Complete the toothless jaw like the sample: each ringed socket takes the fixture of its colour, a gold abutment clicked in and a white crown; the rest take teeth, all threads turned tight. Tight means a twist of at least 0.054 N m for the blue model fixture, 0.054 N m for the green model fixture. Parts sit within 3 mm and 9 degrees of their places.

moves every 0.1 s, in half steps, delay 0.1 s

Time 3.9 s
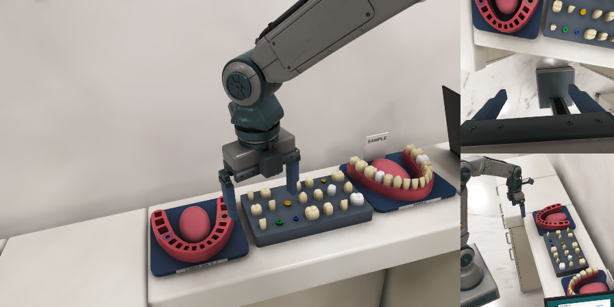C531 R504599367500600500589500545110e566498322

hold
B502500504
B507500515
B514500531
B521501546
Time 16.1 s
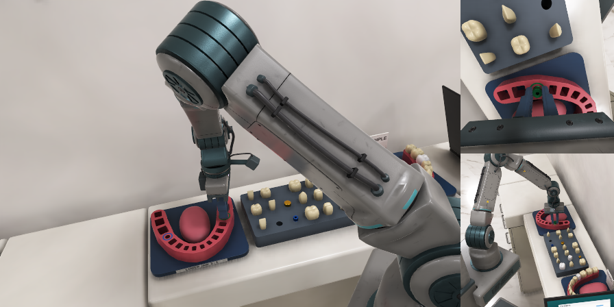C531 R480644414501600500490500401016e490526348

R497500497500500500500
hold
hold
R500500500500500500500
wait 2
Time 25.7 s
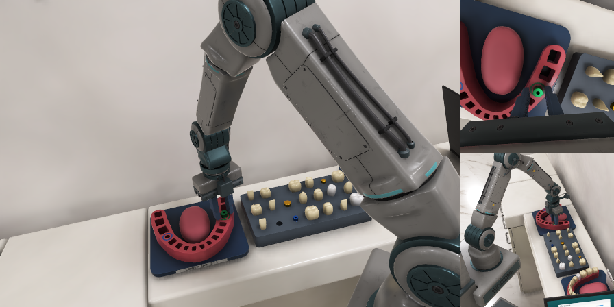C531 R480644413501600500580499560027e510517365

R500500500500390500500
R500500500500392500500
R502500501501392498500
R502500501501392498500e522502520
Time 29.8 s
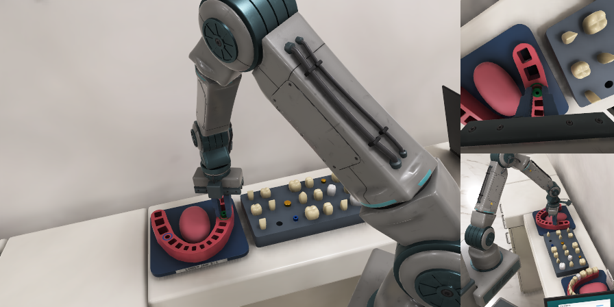C531 R480644414501600500595499470016e502520358

R498498499501608502500
R498498499500608500500
R498498499500608500500e463522469
R498498499499596502500
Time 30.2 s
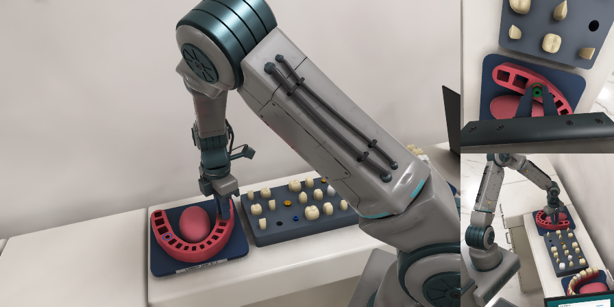C531 R480644414501600500543500410016e495523352

R499498498499576502500
R499498498500546500500
R499498498500518500500
hold
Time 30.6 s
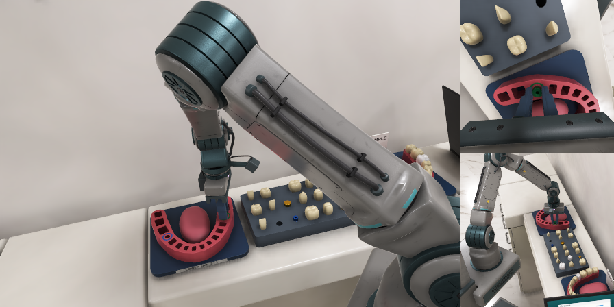C531 R480644414501600500487500401016e490526348

hold
R499498498500500500511
hold
hold
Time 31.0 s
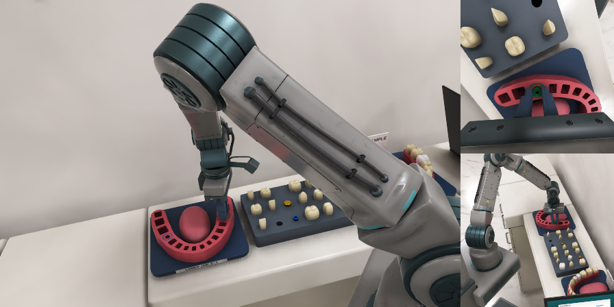C531 R480644414501600500484500401022e490527347

hold
R502502501500492500500
R502500501500468500500
R502500501500442500500
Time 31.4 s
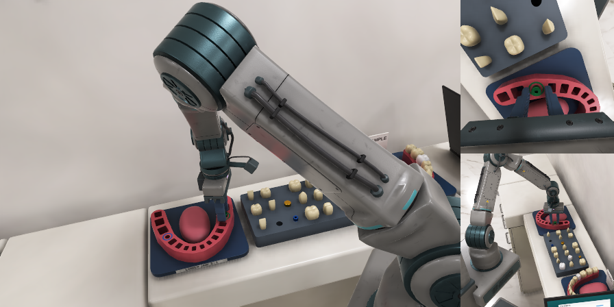C531 R480644413500600500487500401027e490526347

R500500500500420500500
R500500500500404500500
R500500500500398500500
R502500501501398498500
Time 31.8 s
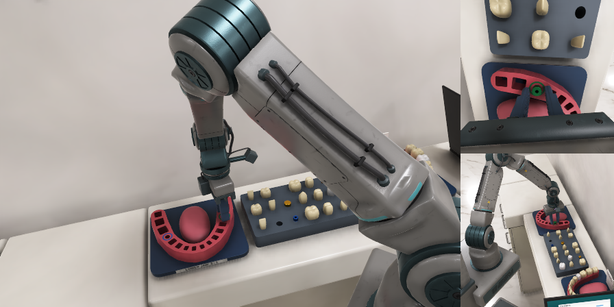C531 R480644413500600500543500410027e495523352

R502500501501398498500
R500500500498396499500
R500498500498396499500
R500500500500398500500
